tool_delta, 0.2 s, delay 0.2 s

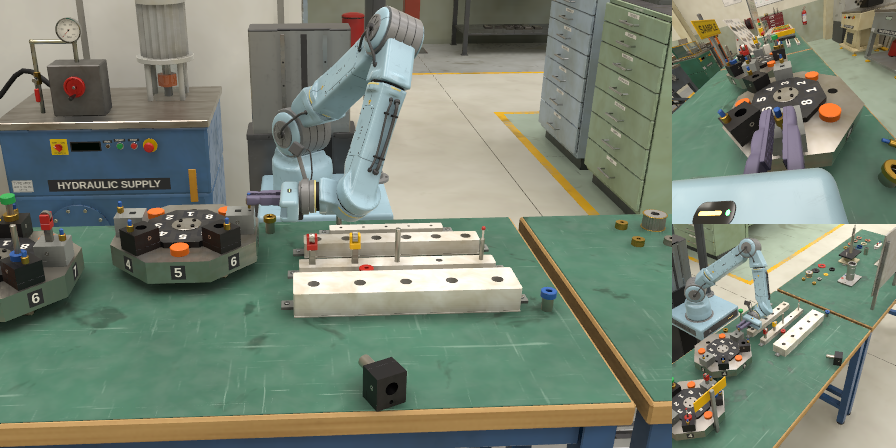R -159 525 1329, -100 0 -3, -3 -1 100, 11. Base. Camera 655, 0 40 92, 100 0 0

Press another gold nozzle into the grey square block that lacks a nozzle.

R491500500500500500489 B500500500
